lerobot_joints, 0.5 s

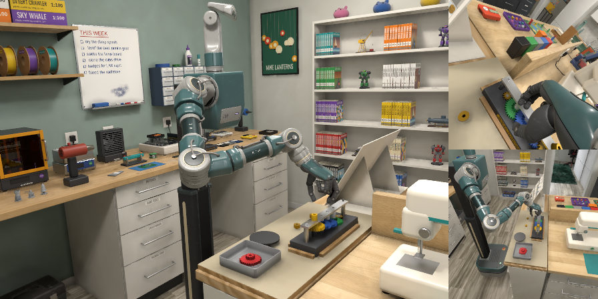R joints 39 39 -55 112 31 -72 38, 518 -61 125, -1 -1 -100, 94 35 -1, 33, tips 15 23 124, 24 71 125, 6 71 125, -10 40 66, -21 39 60. Torso joints 837. Base. Camera 990 -1192 550, -59 78 -20, 80 60 -5
{"j1.pos": 38.8, "j2.pos": 38.8, "j3.pos": -54.7, "j4.pos": 112.4, "j5.pos": 31.5, "j6.pos": -72.4, "j7.pos": 38.5, "grip.pos": 35, "thumb_x.pos": 15.1, "thumb_y.pos": 22.9, "thumb_z.pos": 124.2, "index_x.pos": 23.6, "index_y.pos": 71.1, "index_z.pos": 125.2, "middle_x.pos": 6.2, "middle_y.pos": 71.0, "middle_z.pos": 125.1, "ring_x.pos": -10.0, "ring_y.pos": 40.1, "ring_z.pos": 66.2, "little_x.pos": -21.1, "little_y.pos": 39.4, "little_z.pos": 59.6, "t1.pos": 837.4, "forward.pos": 0.0, "left.pos": 0.0, "turn_left.pos": 0.0}

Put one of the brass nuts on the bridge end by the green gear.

{"j1.pos": 46.6, "j2.pos": 37.8, "j3.pos": -65.0, "j4.pos": 99.1, "j5.pos": 75.6, "j6.pos": -58.8, "j7.pos": -31.7, "grip.pos": 33, "thumb_x.pos": 15.1, "thumb_y.pos": 22.8, "thumb_z.pos": 124.3, "index_x.pos": 23.6, "index_y.pos": 70.7, "index_z.pos": 125.2, "middle_x.pos": 6.2, "middle_y.pos": 70.6, "middle_z.pos": 125.0, "ring_x.pos": -10.1, "ring_y.pos": 40.0, "ring_z.pos": 66.2, "little_x.pos": -21.1, "little_y.pos": 38.4, "little_z.pos": 59.8, "t1.pos": 837.4, "forward.pos": 0.0, "left.pos": 0.0, "turn_left.pos": 0.0}
